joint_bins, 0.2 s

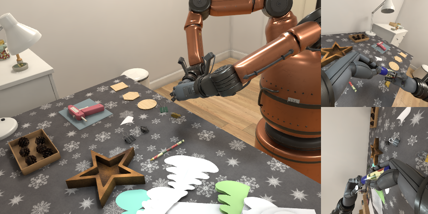R joints 43 69 29 101 123 51 -62, 610 -149 157, 56 70 45, 75 -19 -63, 16, tips 13 24 104, 20 52 105, 5 54 105, -8 37 47. L joints 1 78 21 44 27 49 -19, 630 -109 183, -45 -74 -50, -88 45 13, 0, tips 13 -37 103, 20 -41 105, 4 -40 105, -9 -36 47. Torso joints 98. Camera 1171 568 642, -47 -71 -51, -80 60 -10

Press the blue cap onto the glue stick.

126 128 129 128 130 127 127 6 128 128 128 128 128 128 128 128 128 128 128 128 128 128 129 131 128 125 127 0 128 128 128 128 128 128 128 128 128 128 128 128 128
